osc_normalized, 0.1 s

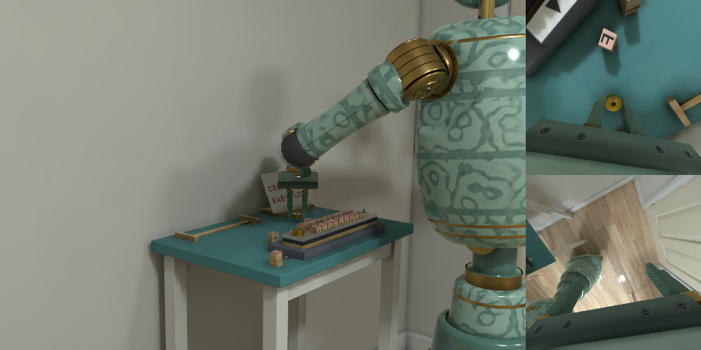R 339 -458 342, 0 0 -100, 0 -100 0, 110. L 523 145 27, 1 0 -100, 66 75 0, 26. Base. Camera -787 1314 438, 77 -62 -17, -62 -78 1

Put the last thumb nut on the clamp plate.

[0.000, 0.000, 0.000, 0.000, 0.000, 0.000, -1.00, -0.019, -0.009, 0.122, -0.011, 0.006, 0.055, 0.99, 0.000, 0.000, 0.000]
